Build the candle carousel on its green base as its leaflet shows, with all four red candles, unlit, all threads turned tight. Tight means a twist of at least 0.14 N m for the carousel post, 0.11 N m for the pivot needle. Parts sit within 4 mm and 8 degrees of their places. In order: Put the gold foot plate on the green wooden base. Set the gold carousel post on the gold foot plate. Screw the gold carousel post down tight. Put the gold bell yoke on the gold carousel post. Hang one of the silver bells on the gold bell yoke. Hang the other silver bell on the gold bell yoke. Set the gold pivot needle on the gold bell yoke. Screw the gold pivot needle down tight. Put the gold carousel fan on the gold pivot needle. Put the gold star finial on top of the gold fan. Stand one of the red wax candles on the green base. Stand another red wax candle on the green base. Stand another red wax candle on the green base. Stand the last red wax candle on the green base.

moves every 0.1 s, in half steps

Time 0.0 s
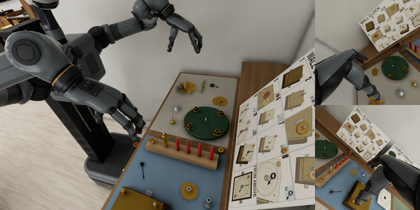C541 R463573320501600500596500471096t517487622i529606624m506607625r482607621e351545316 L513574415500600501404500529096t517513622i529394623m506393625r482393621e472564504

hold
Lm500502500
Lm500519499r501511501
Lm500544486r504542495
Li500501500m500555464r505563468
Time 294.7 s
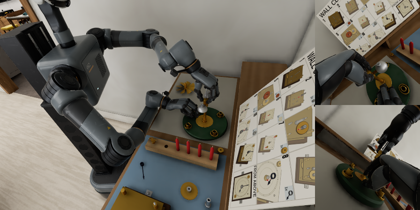C541 R522646392564570468563429468011t517533623i525561624m506561624r487540567e447617330 L532617385500600500412500548012t520467623i525440624m506438625r487459558e475582481

L502500501500504500500
Lm500509496r500499499
Lr500499499
Lt498487496i499507498m500507497
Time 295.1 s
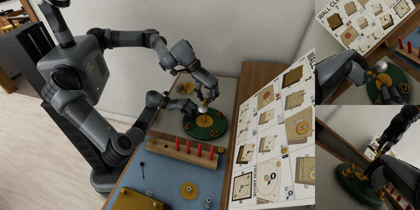C541 R522646391564570468563429468011t517533623i525561624m506561624r487540567e447617330 L532617385501600500413500550012t519467623i525439624m506438624r486457556e475582481

L503500499499498502500t499495499i500503499m500503499
L503500499499494502500t500501500i500499500m500499500r500501501
Lt500501500
L500500500500496500500t500501500i500498500m500498500
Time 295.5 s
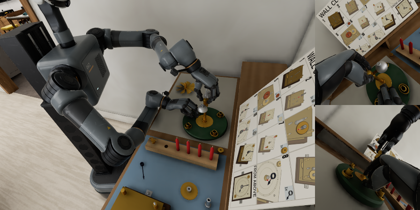C541 R522646391564570468563429468011t517533623i525561624m506561624r487540567e447617330 L532617385500600499412500547016t519470624i525438625m506436625r487458557e475582481

L500500500500488500500t500502500i500498500m500498500
L503502499500478500500t500503500i500497500m500497500
L503502499500482500500i500497500
Lt499501500r500500502
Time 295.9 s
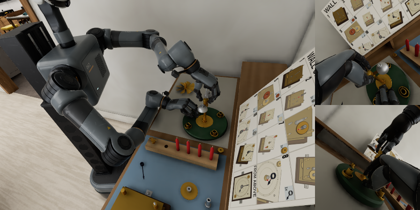C541 R522646391564570468563429468011t517533623i525561624m506561624r487540567e447617330 L532617385500600499407501536022t519472624i525434625m506433625r487458557e475582479

Lt499501500r500501505
Lt498501500i500499500r500501505
Lt498498500i500502500m500503500r500501507
L501502498502502501500t499495500i500505500m500506500
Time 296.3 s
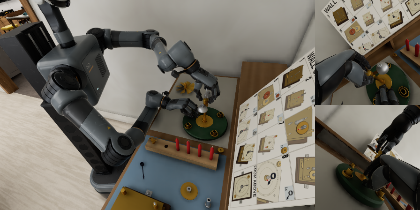C541 R522646391564570468563429468011t517533623i525561624m506561624r487540567e447617330 L532617385500600499407500536021t517472624i525434625m506435625r487460564e476582479

L501502498502504501500
L502500501500506500500t500495500i499505500m500506500
Rt499487502 L502500501500508500500t500501500i499506500m500501499
L500502500500508500500t500496499i500502499m500503498
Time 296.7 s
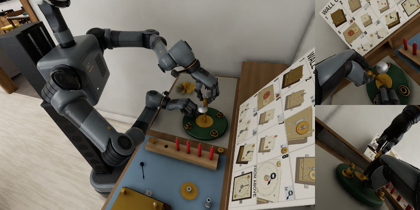C541 R522646391564570468563429468011t517533623i525561624m506561624r487540567e447617330 L532617385500600500409500541016t517470624i525439626m506437625r487460566e476582479

L500502500500506500500t501491497i500504498m500505497r500500498e501492507
L500502500500504500500t501486496i500505497m500507497r500500497e500496504
Lt501490497i500505498m500506498e500502500
Lt500493498i500504499m500505498r500500497
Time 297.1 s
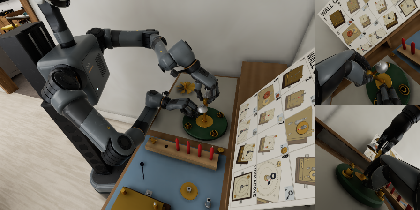C541 R522646391564570468563429468011t517533623i525561624m506561624r487540567e447617330 L532617385500600500410500543014t517468623i525438624m506437625r487460563e476581480

Lr500500497
L502500501500504500500t500491498m500506498
L502500501500526500500t501488496i500506498m500507497r500500497
L500500500500554500500
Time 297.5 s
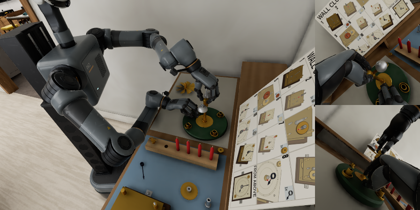C541 R522646391564570468563429468011t517533623i525561624m506561624r487540567e447617330 L532617385500600500417500555013t518468623i525439624m506438625r487460560e475581481

L500500500500566500500t500488496r500499497
L502500501498566499500
L502500501498544499500t497488496i500506498m500508497
Lt497486496i500507498r500499499
